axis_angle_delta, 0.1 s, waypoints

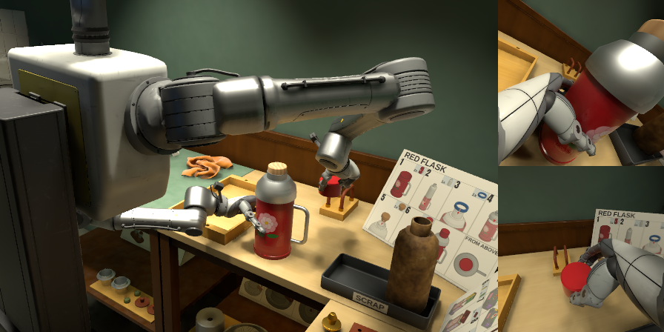R 708 -171 199, 21 49 -85, 93 -37 1, 59, tips 12 13 134, 27 88 135, 7 88 135, -11 47 60. L 549 -73 101, 19 -92 -34, -98 -20 0, 104, tips 9 11 132, 25 -111 134, 7 -111 136, -11 -109 132. Base. Camera -387 -760 752, 71 59 -38, 65 -76 3

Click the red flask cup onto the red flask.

right position: -1.5 0.8 2.9; rotation: -0.07 0.15 -0.99 2.6; gripper: 4.5; thumb: 0.5 4.8 -1.4; index: -0.4 -2.7 -0.5; middle: -0.1 -2.5 -0.7; ring: 0.0 -0.1 0.0
left position: 0.0 0.0 0.0; rotation: -0.39 -0.52 0.76 0.6; gripper: 9.1; thumb: -0.1 -4.1 0.1; index: -0.2 3.8 0.3; middle: -0.1 2.1 0.0; ring: 0.0 0.8 0.1
base: 0.0 0.0 0.0
